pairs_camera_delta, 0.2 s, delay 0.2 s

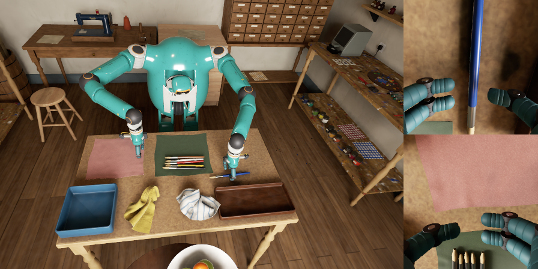R -312 90 1201, -6 72 69, -13 -69 71, 24, tips 0 -21 130, 12 20 131, -12 20 131. L 139 199 1225, -8 72 69, 19 69 -70, 38, tips 0 28 131, 12 -27 131, -12 -26 130. Base. Camera 1000, 7 -72 -69

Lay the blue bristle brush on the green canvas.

R: position x=+0 y=+0 z=+0 grip=+1 thumb thumb_x=+0 thumb_y=+0 thumb_z=+0 index index_x=+0 index_y=+0 index_z=+0 middle middle_x=+0 middle_y=+0 middle_z=+0 | L: position x=+0 y=+4 z=-4 grip=-12 thumb thumb_x=+0 thumb_y=-6 thumb_z=-1 index index_x=+0 index_y=+6 index_z=+0 middle middle_x=+0 middle_y=+5 middle_z=+0 | base forward=+0 left=+0 turn_left=+0.0
